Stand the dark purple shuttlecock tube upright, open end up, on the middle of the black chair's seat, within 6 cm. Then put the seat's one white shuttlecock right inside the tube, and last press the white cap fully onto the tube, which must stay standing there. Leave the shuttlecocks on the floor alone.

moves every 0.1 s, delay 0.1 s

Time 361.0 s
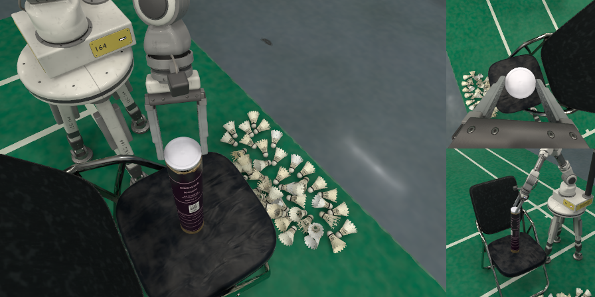C558 R487619318508590457401501483067e415525384

hold
R500501500500500500513
hold
hold
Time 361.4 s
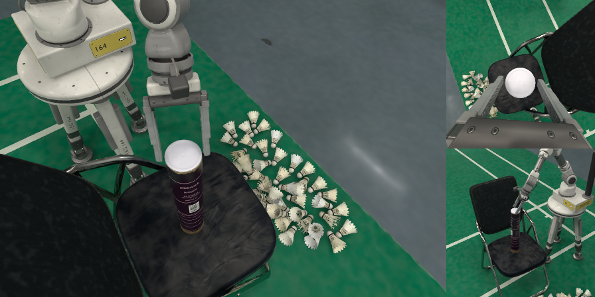C558 R487620318508590457401501483080e416525384

hold
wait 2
R500496499501500501500
R501492499503500501500
R501491498504500500500
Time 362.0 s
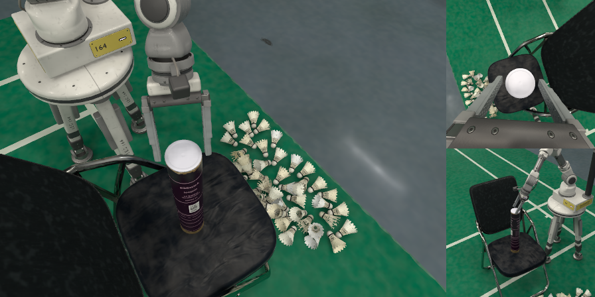C558 R487618318507591458401500483080e415526383

R500492498503500500500
R499495498
hold
R500499500
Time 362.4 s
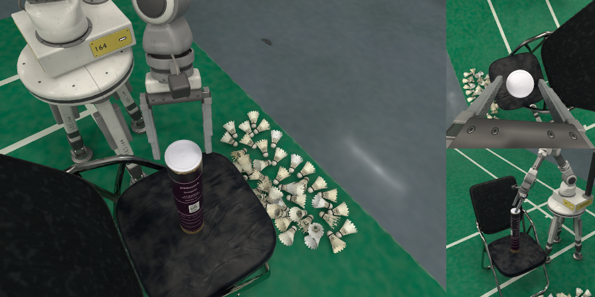C558 R487616317507592461401500483080e415526383

R500500500500500500460
R500500500500500500460
R500500500500500500460
R500500500500500500463
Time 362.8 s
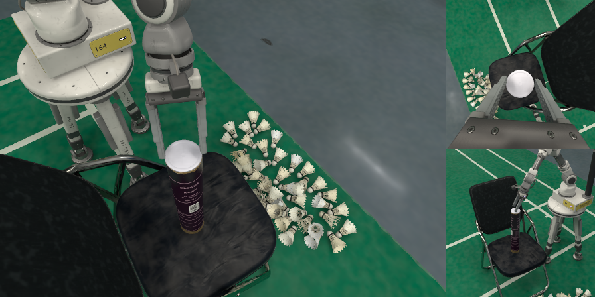C558 R487616317507592461401500483047e415526383

hold
hold
R500501500
R500505500
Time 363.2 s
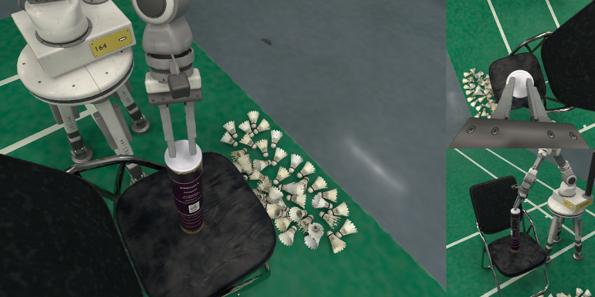C558 R487616317507592461401500483024e415526383

R500510500
R500513500
R500513500
R500511500
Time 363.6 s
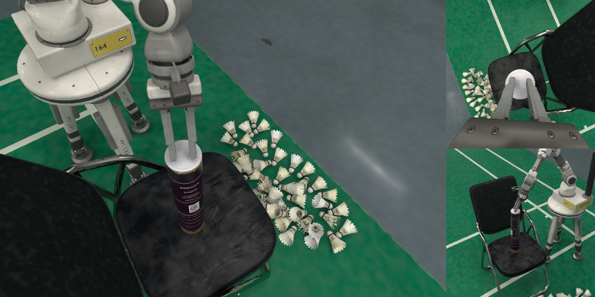C558 R488620317507592461401501483024e416527381

R500512501
R499513501
hold
hold
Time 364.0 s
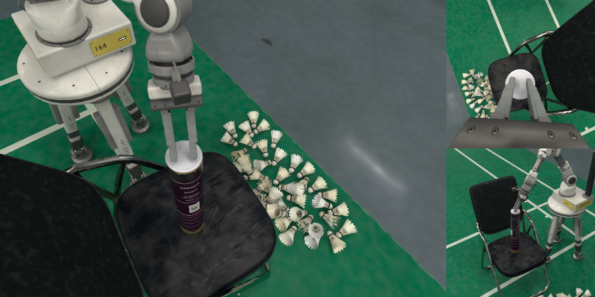C558 R488620317507591459401500483024e416527382

R500508500
R499502501
R499490502
R499477505501500500522
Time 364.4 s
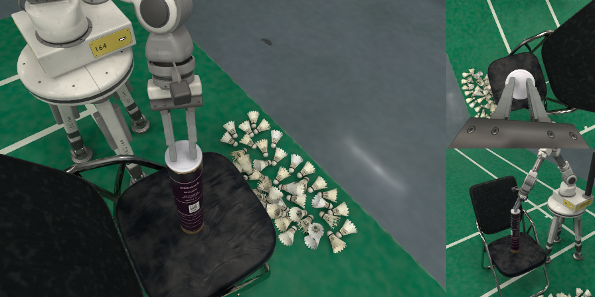C558 R487619317507592461401500483024e415527382

R498465514
R497463524500500500540
R496467527
R497473524500500500520
